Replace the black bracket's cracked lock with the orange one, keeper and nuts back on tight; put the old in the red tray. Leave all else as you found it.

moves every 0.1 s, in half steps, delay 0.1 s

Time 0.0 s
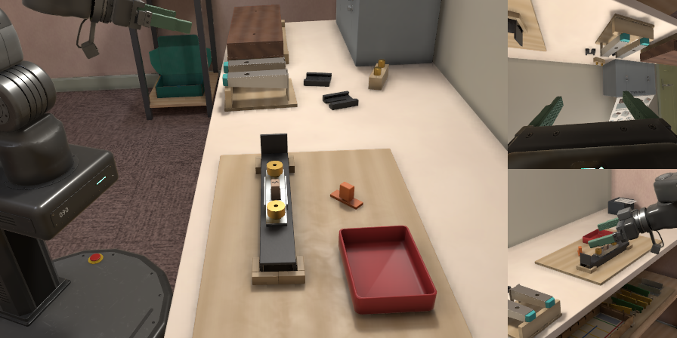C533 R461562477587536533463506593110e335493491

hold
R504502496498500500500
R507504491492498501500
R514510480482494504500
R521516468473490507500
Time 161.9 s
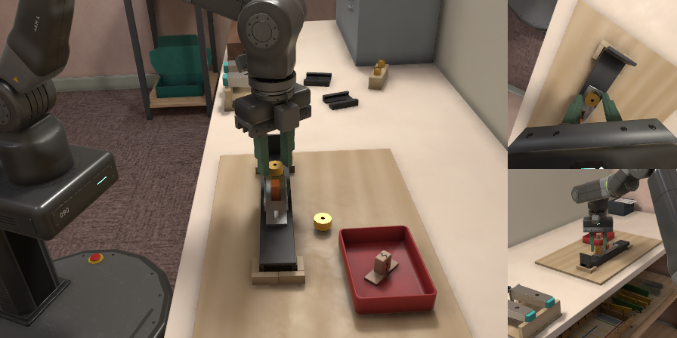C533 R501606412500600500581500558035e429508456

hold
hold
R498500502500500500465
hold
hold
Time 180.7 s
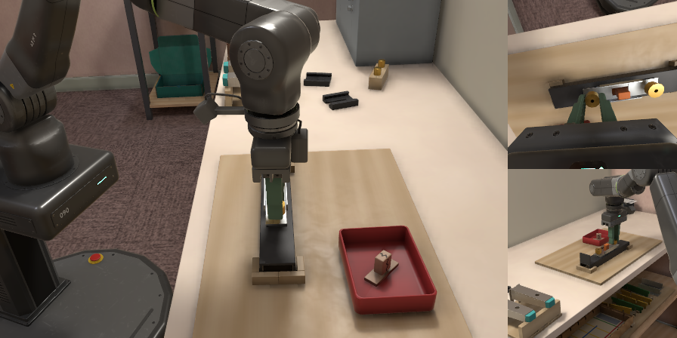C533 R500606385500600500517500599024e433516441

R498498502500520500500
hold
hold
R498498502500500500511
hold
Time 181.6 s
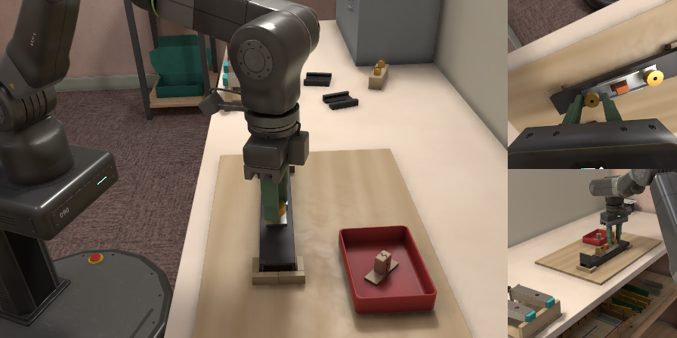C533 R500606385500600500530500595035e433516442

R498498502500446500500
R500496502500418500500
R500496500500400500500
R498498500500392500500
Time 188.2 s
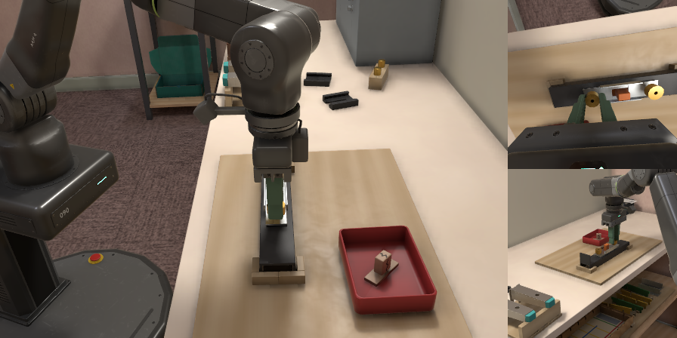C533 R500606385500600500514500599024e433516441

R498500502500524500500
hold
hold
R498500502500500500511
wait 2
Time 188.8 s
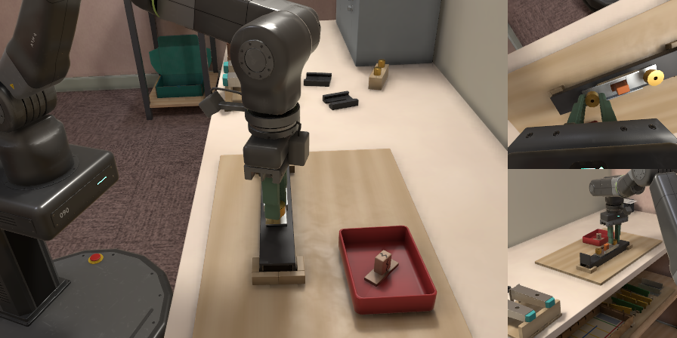C533 R500606385500600500531500595024e433516441

hold
hold
hold
R500496500500494500500
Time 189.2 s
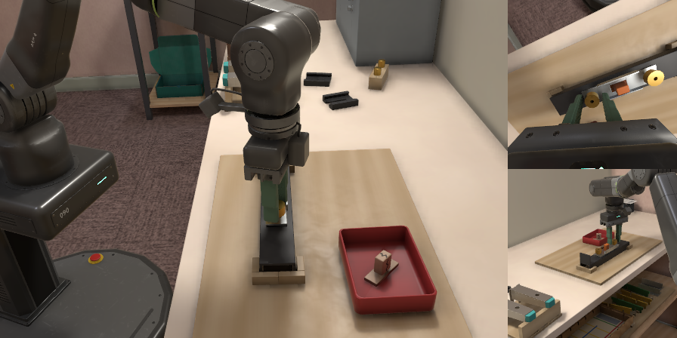C533 R500606385500600500531500595035e433516442

R500496500500472500500
R498496500500446498500
R498496502500420498500
R498496502500400500500
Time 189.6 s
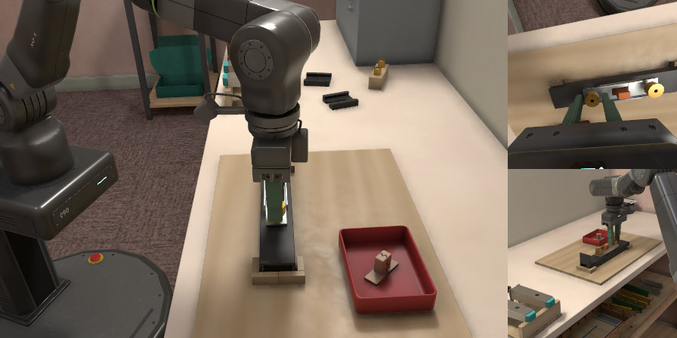C533 R500605385500600500493500600035e433516442

R498498502500392500500
R498496500500390500500
R498496500500390500500
R500498502500390500500
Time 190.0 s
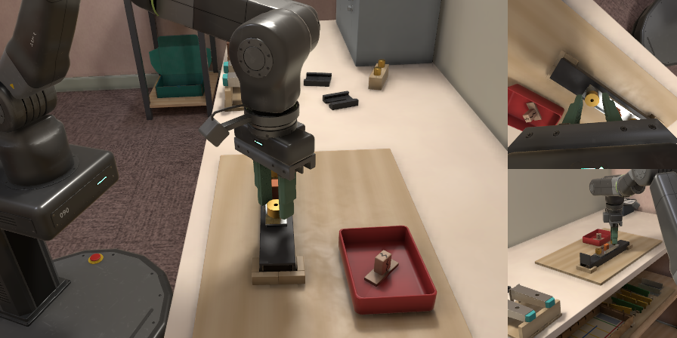C533 R500605385500600500428500570035e433516442

R500498502500390500500
R498498502500390500500
R498498500500390500500
R498498500500390500500
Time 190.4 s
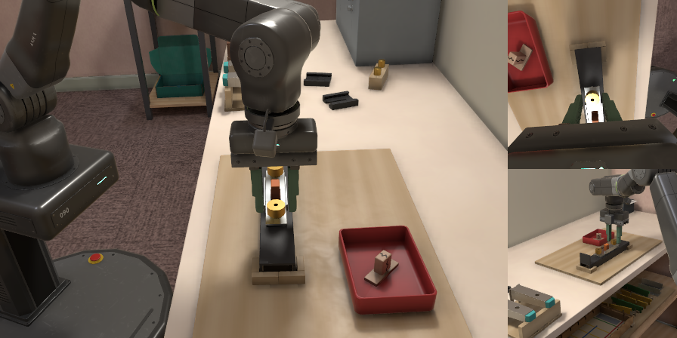C533 R500605385500600500401500483035e433516442

R498498502500392500500
R498498502500392500500
R498498502500390500500
R498498500500390500500
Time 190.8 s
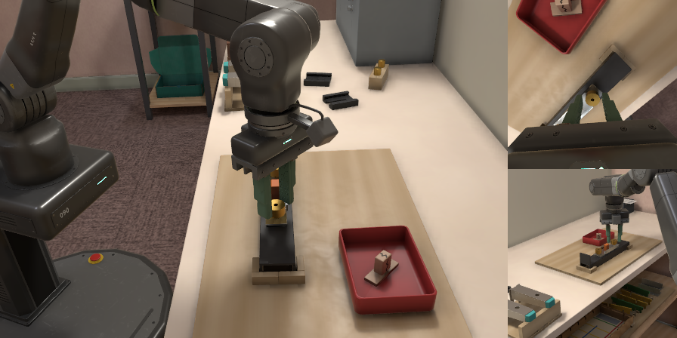C533 R500605385500600500438500422035e433516442

R498498500500390500500
R500498502500390500500
R500498502500390500500
R498498502500390500500
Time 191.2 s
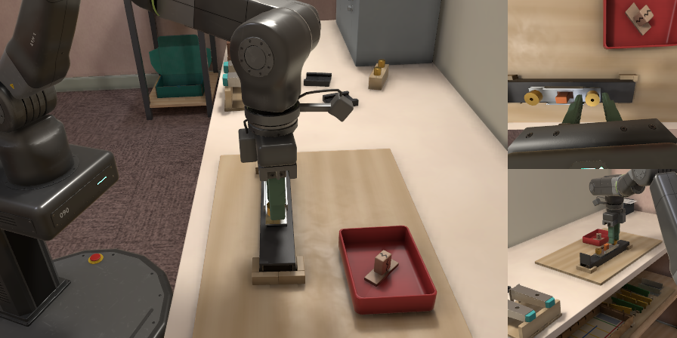C533 R500605385500600500517500401035e433516442

R498500500500392500500
R498500500500392500500
R498500502500390498500
R498498502500390498500
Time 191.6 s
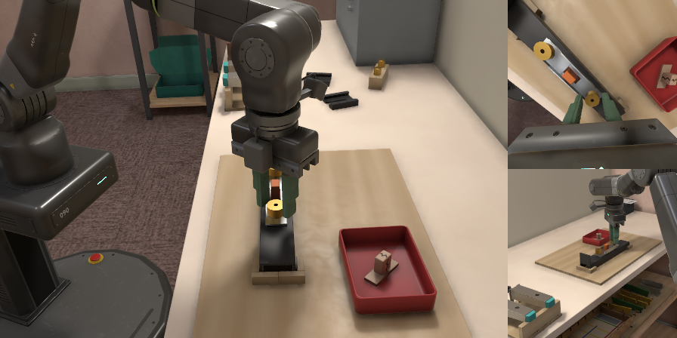C533 R500605385500600500584500446035e433516441

R498498500500390500500
R498500500500394500500
R498500502500410500500
R498500502500432500500
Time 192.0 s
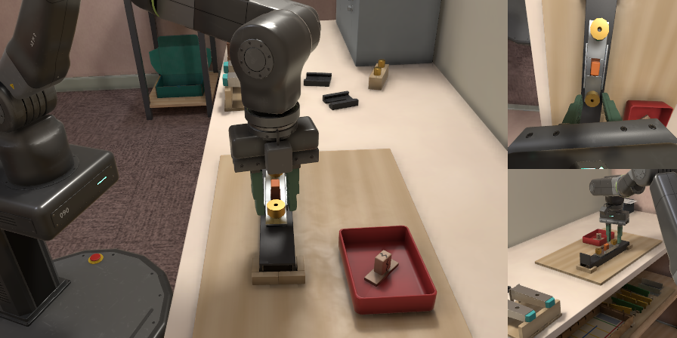C533 R500605385500600500595500530035e433516441

R500500502500462500500
hold
hold
hold
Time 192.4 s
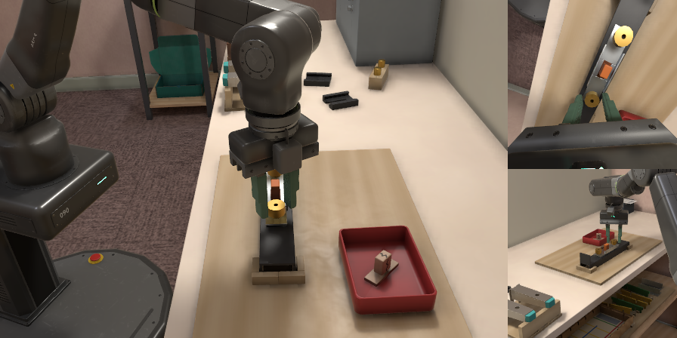C533 R500606385500600500589500546035e433516441

R498498500500500498485
hold
hold
hold
hold
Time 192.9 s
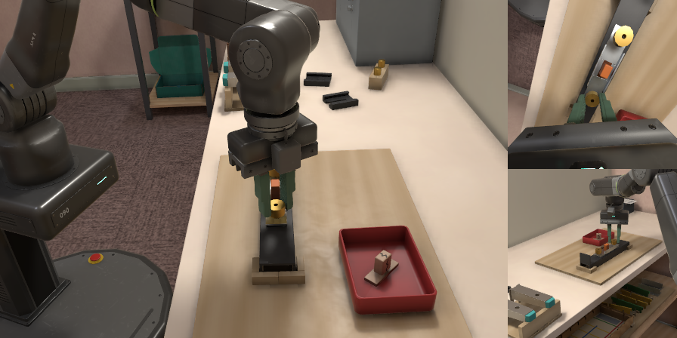C533 R500605385500600500589499546024e433516441

hold
R498498502500514500494
R498498502500540500500
R498498502500568500500
R498498502500592500500
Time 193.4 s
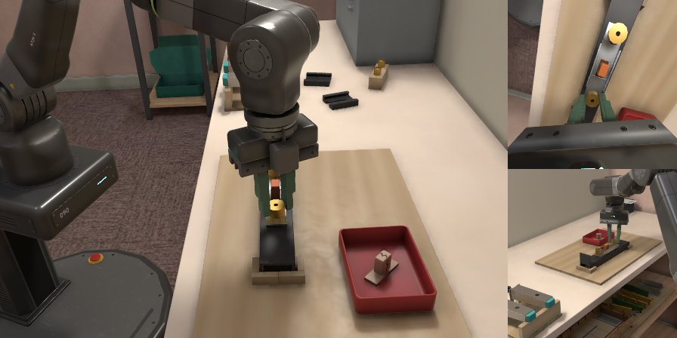C533 R500605385500600500594499533024e433516441

R498498502500604502500
R498498502500608502500
R498498502500610500500
R498498502500610500500
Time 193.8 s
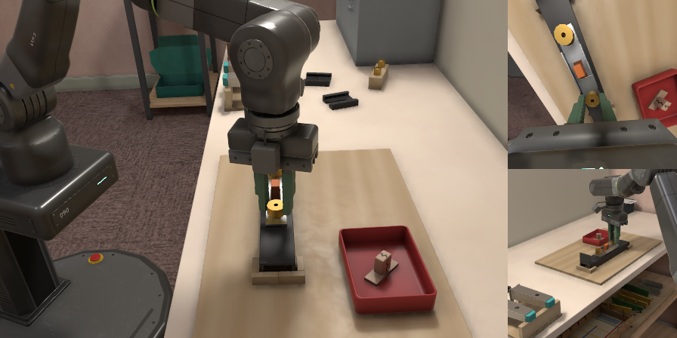C533 R500606385500600500591500459024e433516442

R498498502500610502500
R498498502500610500500
R498498502500610500500
R498498502502610500500
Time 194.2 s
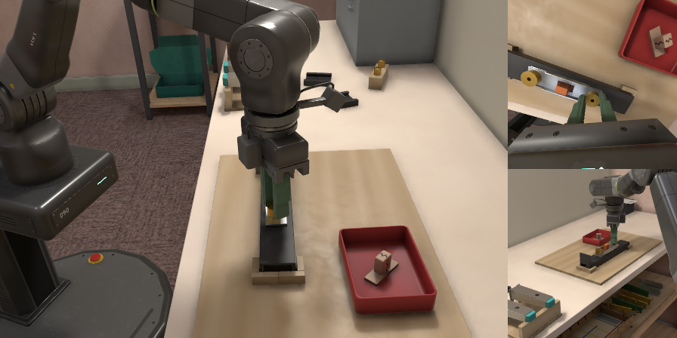C533 R500606385500600500531499405024e433516442

R500498502502610500500
R500498500502610500500
R498498500500610500500
R498498500500610500500
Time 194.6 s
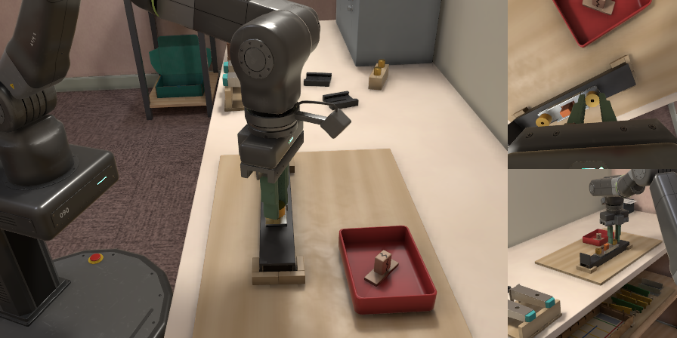C533 R500606385500600500450500413024e433516442

R498498502502610500500
R498498502500608500500
R498498500500608500500
R498498500500610498500
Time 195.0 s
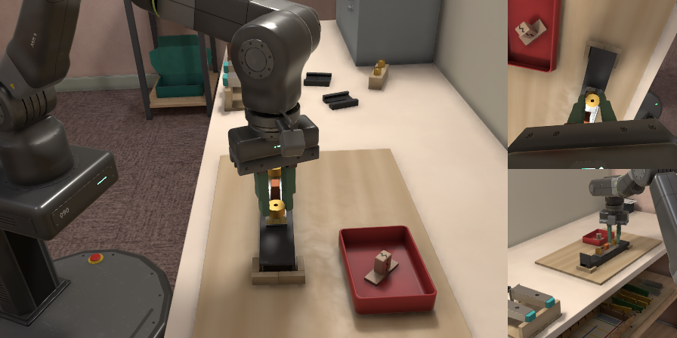C533 R500606385500600500402500479024e433516442

R498498500500610498500
R498498500500610500500
R498498500500610500500
R498498502500610498500
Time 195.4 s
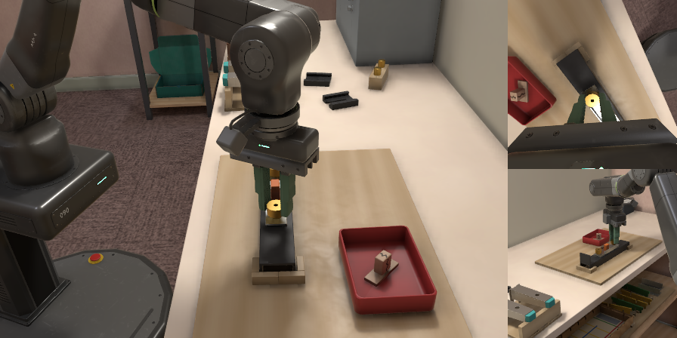C533 R500606385500600500425500566024e433516441

R498498502500610500500
R498500502500610500500
R498498500498598500500
R498498500498580500500
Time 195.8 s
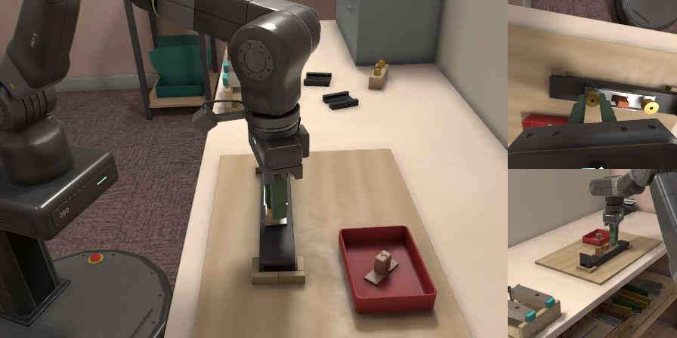C533 R500606385500600501489499599024e433516441

R498498502498554500500
R498498502498524500500
hold
hold
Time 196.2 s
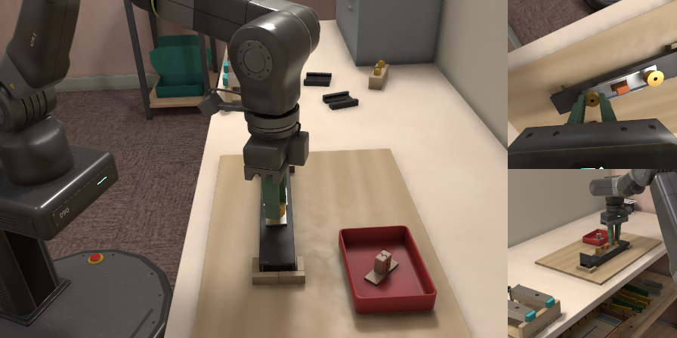C533 R500606385500600501531499595024e433516441

R498498500500500500511
hold
hold
hold
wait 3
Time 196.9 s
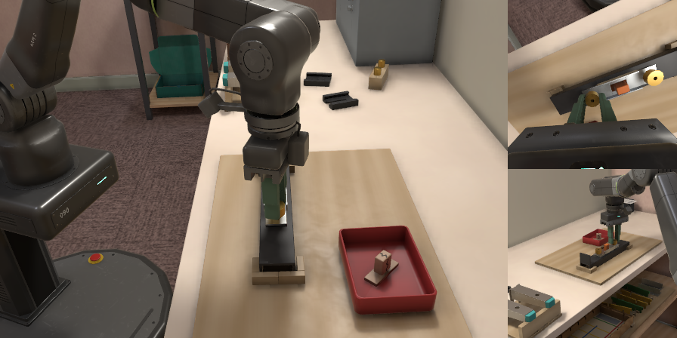C533 R500606385500600501531499595035e433516441

hold
R500500502498494500500
R500498502498472500500
R498496502500446500500
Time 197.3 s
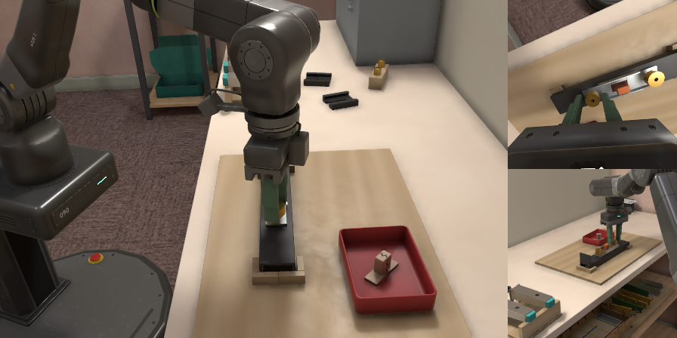C533 R500606385500600500526500597035e433516441

R498496502500420500500
R498496502500400500500
R498496502500392500500
R498496500500390500500
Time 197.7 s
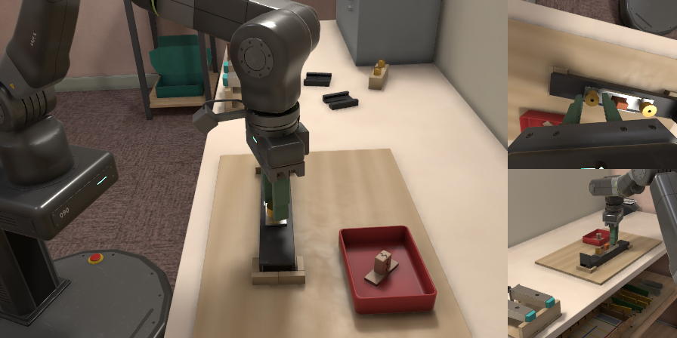C533 R500605385500600500453500588035e433516442

R498498500500390500500
R498498500500392500500
R498498502500392500500
R500498502500390500500
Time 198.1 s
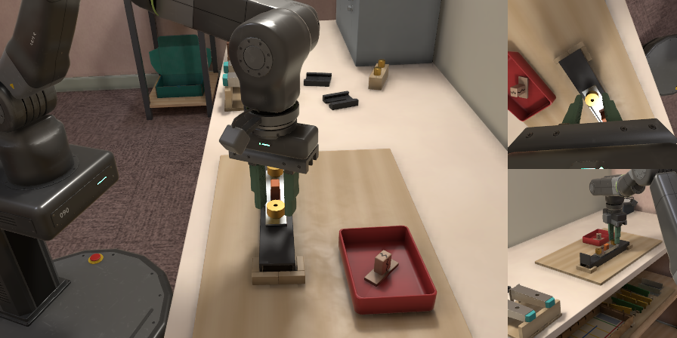C533 R500605385500600500403500525035e433516442

R500498502500390500500
R498500502500390500500
R498498502500390500500
R498498500500390500500
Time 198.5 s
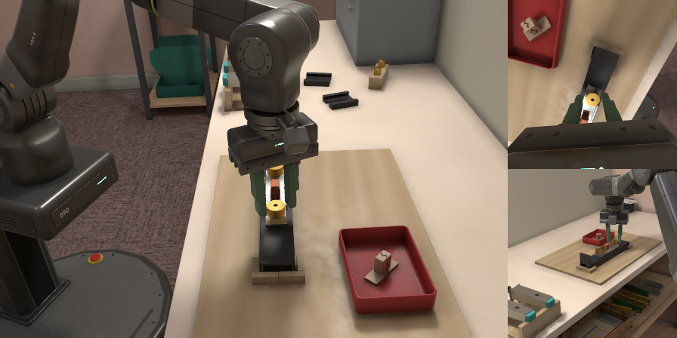C533 R500605385500600500411500454035e433516442

R498498500500390500500
R498498500500390500500
R498498502500390500500
R498498502500392500500
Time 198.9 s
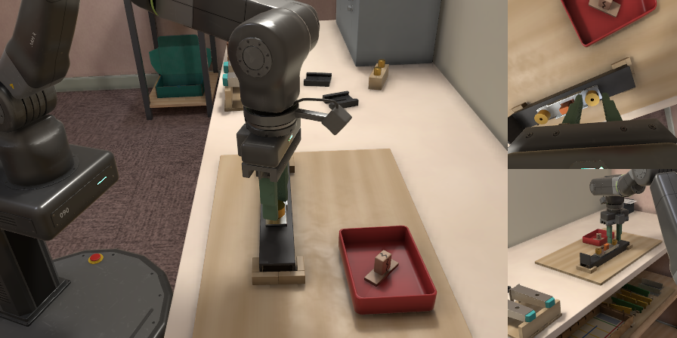C533 R500605385500600500475500403035e433516442

R500498502500392500500
R500498500498390500500
R498500500498390500500
R498498502500390500500
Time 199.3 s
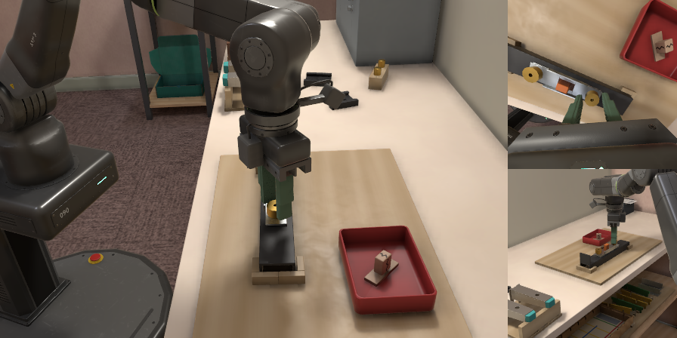C533 R500605385500600500563500423035e433516442

R498498502500390500500
R498500502500390500500
R498500502500390500500
R498500500500394500500
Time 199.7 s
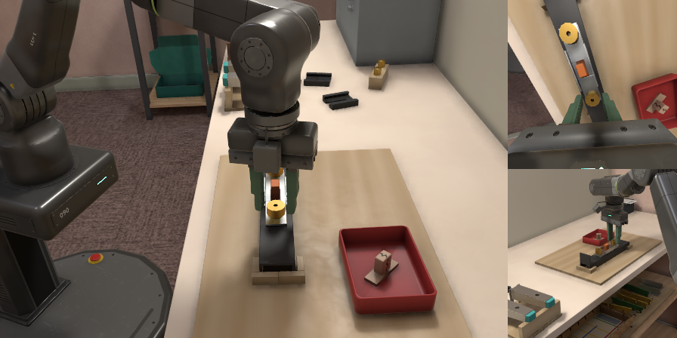C533 R500605385500600500599500485035e433516442

R498500500500410500500
R498500502500432500500
R500498502500462498500
hold
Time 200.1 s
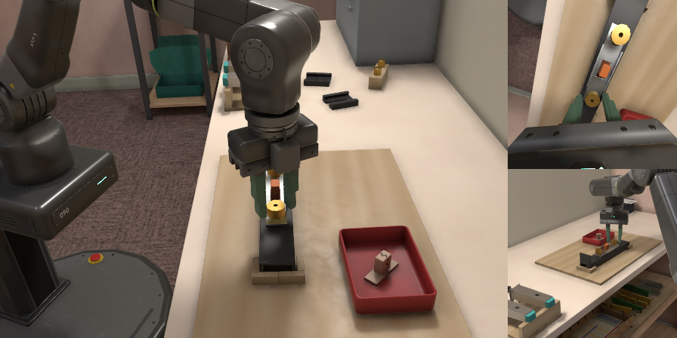C533 R500606385500600500590500544035e433516442

R498498500
hold
R498498502500500500485
hold
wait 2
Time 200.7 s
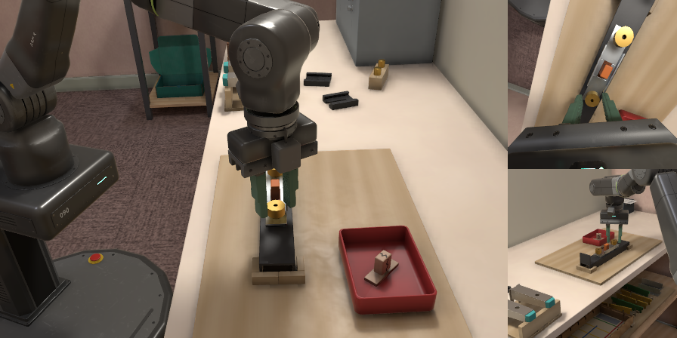C533 R500605385500600500589500546029e433516442

hold
hold
R498498500500506500500
R498498500500528500494
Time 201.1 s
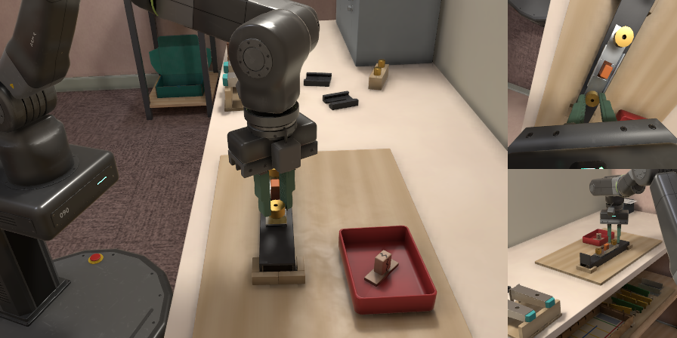C533 R500605385500600500589500546024e433516442

R498498500500554500500
R498500500500580500500
R498500500500600500500
R498500500500608500500
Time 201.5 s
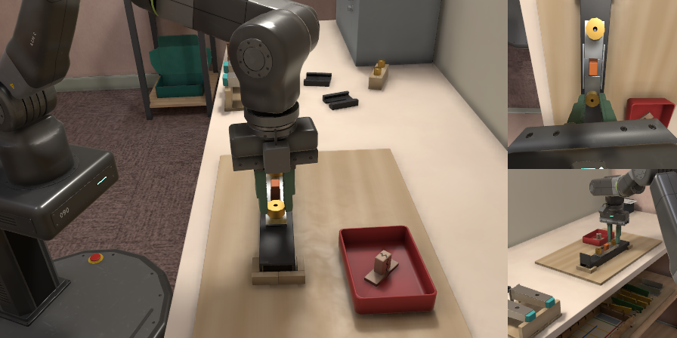C533 R500605385500600500600500499024e433516442

R498500500500610500500
R498500500500610500500
R498500500500610500500
R498500500500610500500
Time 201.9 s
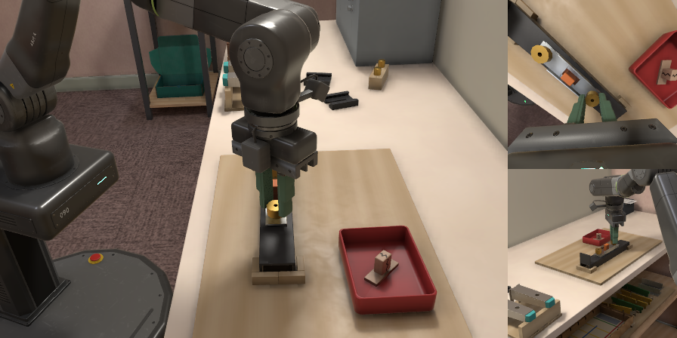C533 R500605385500600500558500419024e433516442

R498500500500610500500
R498500500500610500500
R498500500500608500500
R498500500500608500500
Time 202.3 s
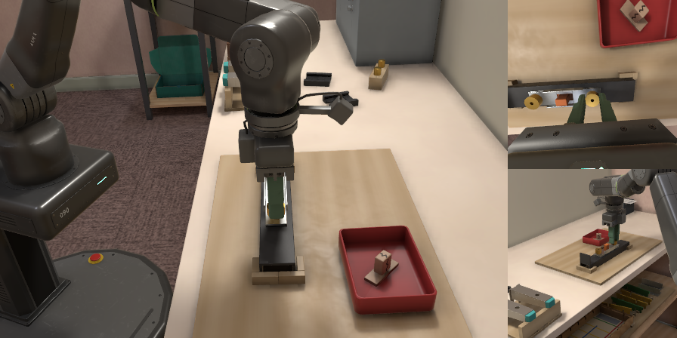C533 R500605385500600500489500401024e433516442

R498500500500610500500
R498500500500610500500
R498500500500610500500
R498500500500610500500
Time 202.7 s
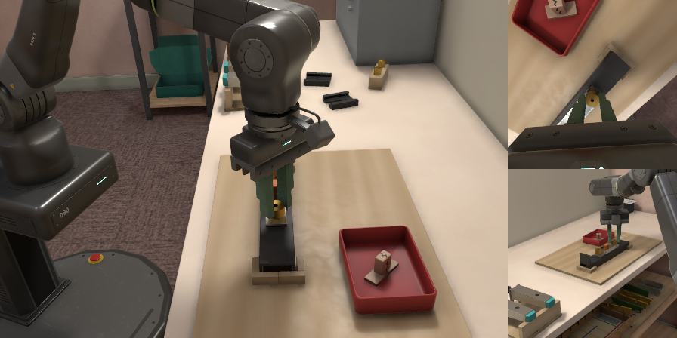C533 R500605385500600500419500441024e433516441

R498500500500610500500
R498500500500610500500
R498500500500610500500
R498500500500610500500
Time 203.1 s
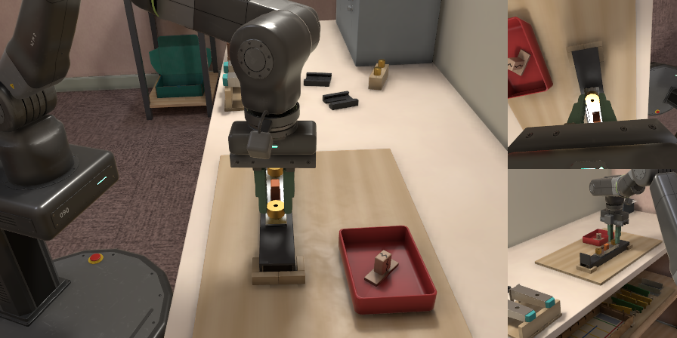C533 R500605385500600500402500521024e433516441

R498500500500610500500
R498500500500610500500
R498500500500610500500
R498500500500610500500
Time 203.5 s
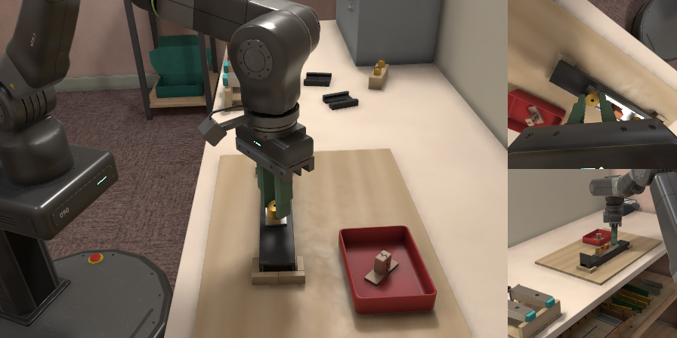C533 R500606385500600500459500591024e433516441

R498500500500606500500
R498500500500590500500
R498500500500568500500
R498500500500538500500
